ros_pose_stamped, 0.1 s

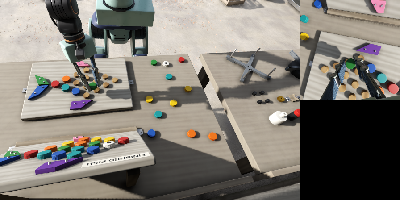R 420 -123 78, 25 16 -95, 52 -86 -1, 30. Base. Camera 868 -23 639, -53 18 -83, 14 98 13
pose: {position: {x: 0.4198, y: -0.1231, z: 0.0779}, orientation: {x: -0.953, y: -0.264, z: -0.145, w: 0.044}}
gripper: {position: 0.0304}
base: {forward: 0.0000, left: 0.0000, turn_left: 0.000}

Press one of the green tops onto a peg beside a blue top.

pose: {position: {x: 0.3919, y: -0.1656, z: 0.0759}, orientation: {x: -0.950, y: -0.272, z: -0.144, w: 0.045}}
gripper: {position: 0.0001}
base: {forward: -0.0001, left: 0.0001, turn_left: 0.000}
